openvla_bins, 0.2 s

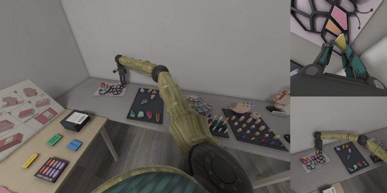R -241 -168 1053, -1 78 62, -21 -61 76, 33. Base. Head -39 39. Camera 1388, 0 -78 -62

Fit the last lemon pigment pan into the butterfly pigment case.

125 129 134 128 143 141 57 128 128 128 128 128
